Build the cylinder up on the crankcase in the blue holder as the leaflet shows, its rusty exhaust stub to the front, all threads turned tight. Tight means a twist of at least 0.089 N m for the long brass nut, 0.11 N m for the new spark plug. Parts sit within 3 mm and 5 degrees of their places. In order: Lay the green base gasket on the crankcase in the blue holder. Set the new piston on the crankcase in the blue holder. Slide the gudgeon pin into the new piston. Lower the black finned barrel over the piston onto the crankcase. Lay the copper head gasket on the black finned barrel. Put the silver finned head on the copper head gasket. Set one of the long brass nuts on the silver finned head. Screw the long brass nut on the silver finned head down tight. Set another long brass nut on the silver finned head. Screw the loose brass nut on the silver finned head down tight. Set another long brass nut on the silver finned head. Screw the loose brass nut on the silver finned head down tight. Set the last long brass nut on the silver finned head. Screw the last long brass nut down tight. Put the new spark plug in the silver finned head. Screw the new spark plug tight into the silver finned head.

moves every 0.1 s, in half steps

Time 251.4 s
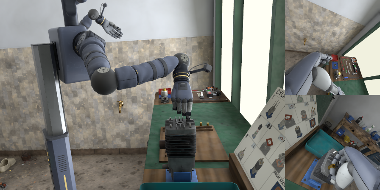C515 R535587471500600499490500400002t516534606i518558608m507545563r490543556l478541551e464546465 L457509719582554483502468405096t515512623i521394624m504394625r487393622l472396602e358527715

hold
Rt501504498i501495497e504484495
R505498502500490500500t500501500i500499500
R505498502502452501500t500498500i500501500
R506500501501414503500t501497500i500503500e427514487
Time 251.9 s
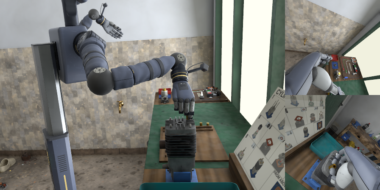C515 R536587471500600501514501401004t516533606i518560609m507545563r490543556l478541551e460546463 L458509719582555483502468405096t515512623i521394624m504394625r487393622l472396602e358527715

R501500498499398502500t500495500i500503499
R497500497500396500500t500497500i500503499 L498498499
R497500497500396500500i499504499m500499505r500498503l500499503
R501500498498396499500m500498507r500498507
R504502500501398498500t501500500i500501500m500498508r500500505l501498504e442492498
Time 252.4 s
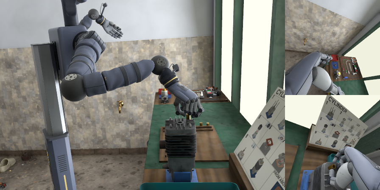C515 R536587471499600500589500455010t516529606i517565608m507543569r490541561l478540554e438550462 L458509719582554483502468405096t515512623i521394624m504394625r487393622l472396602e359527715

R504502500501402498500m500500506r500500503l501499504
R503500499501408498500r500500502l501499504
R502500501500414500500m500501502l500500504e508504501 L498500499
R503500503500416500500r500500502l500500502e532536512
R505500504502410501500r500500502l500500501e551550519
